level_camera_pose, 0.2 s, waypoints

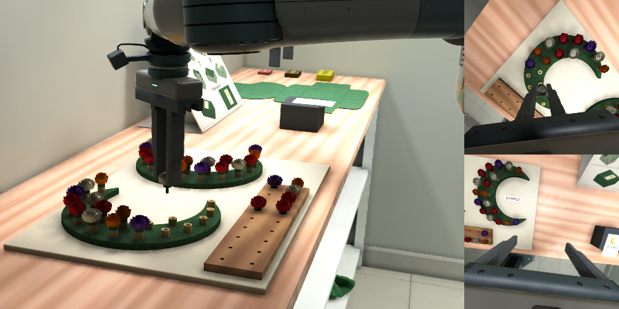R 124 214 1562, 0 100 0, 29 0 96, 128. L -92 345 1054, 1 100 0, -61 0 79, 27. Base. Camera 1317, 1 28 96, 100 -4 0
R531553641500600500529500596128 L477586513501600500439500579027 B500500500

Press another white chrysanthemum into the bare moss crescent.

R531554641 L470586508500600500436500577000 B499500500
